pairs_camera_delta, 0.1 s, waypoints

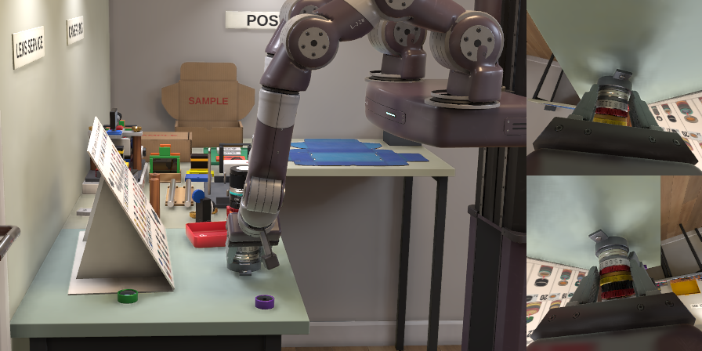R -32 116 1750, -20 83 -52, 96 7 -26, 55. L -33 153 1713, -15 55 82, -98 2 -20, 54. Base. Camera 542, 2 -98 -21

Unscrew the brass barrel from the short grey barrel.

R: position x=-4 y=+0 z=+0 rotation rx=-0.2 ry=-9.5 rz=-1.6 grip=-10 | L: position x=-1 y=+0 z=+0 rotation rx=-0.3 ry=+0.2 rz=+0.2 grip=-10 | base forward=+0 left=+0 turn_left=+0.0
